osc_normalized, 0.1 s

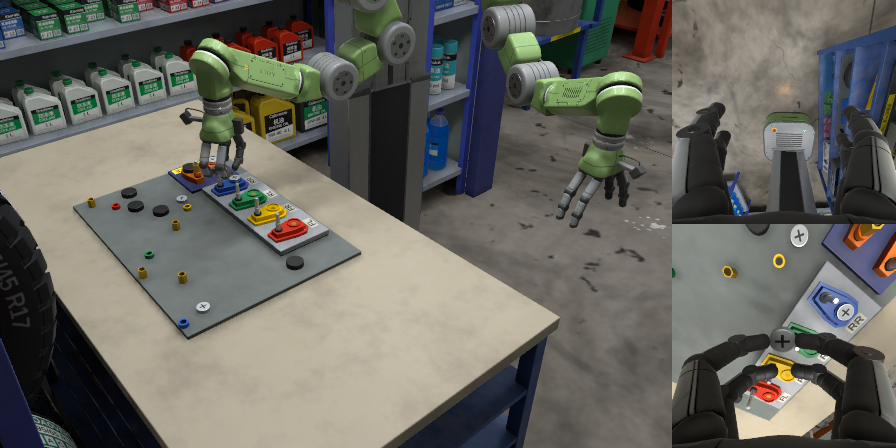R 116 -571 119, 0 -1 -100, -68 74 -1, 23, tips 19 -21 131, 18 19 131, -18 15 130, -18 -15 130. L 601 57 76, 0 0 -100, 0 -100 0, 126, tips 18 74 147, 18 -74 147, -18 -74 147, -18 74 147. Base. Camera 1335 -1005 826, -72 42 -55, 51 86 -1

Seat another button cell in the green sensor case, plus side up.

[-0.008, 0.091, -0.031, 0.002, 0.003, 0.254, 0.69, 0.000, 0.000, 0.000, 0.000, 0.000, 0.000, 0.000, 0.000, 0.000, 0.000, 0.000, 0.000, 0.000, 0.000, 0.000, 0.000, 0.000, 0.000, -1.00, 0.000, 0.000, 0.000, 0.000, 0.000, 0.000, 0.000, 0.000, 0.000, 0.000, 0.000, 0.000, 0.000, 0.000, 0.000]
